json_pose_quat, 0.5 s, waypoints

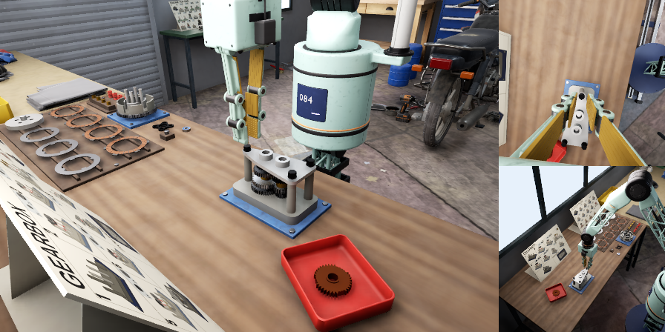R 643 192 969, 1 0 -100, -100 -2 -1, 25. Base. Camera 1080 636 1245, -61 -61 -50, -69 72 -3
{"arm": {"position": [0.643, 0.192, 0.969], "rotation": [0.002, -0.714, 0.700, -0.002], "gripper": 0.025}, "base": [0.000, 0.000, 0.000]}

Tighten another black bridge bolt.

{"arm": {"position": [0.639, 0.209, 0.983], "rotation": [0.000, -0.941, 0.337, 0.001]}}
